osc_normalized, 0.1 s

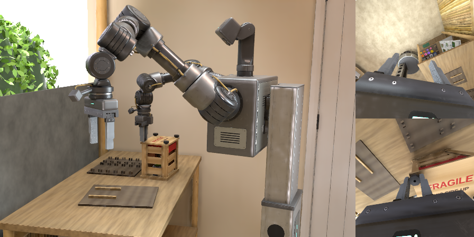R 625 -246 206, 0 0 -100, 6 -100 0, 26. L 280 610 383, -1 0 -100, 89 -46 -1, 80. Base. Camera -362 1524 618, 41 -90 -15, -91 -41 2

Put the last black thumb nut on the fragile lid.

[0.003, 0.000, 0.000, 0.000, 0.000, 0.247, 0.33, 0.000, 0.000, 0.000, 0.000, 0.000, 0.000, -0.45, 0.000, 0.000, 0.000]
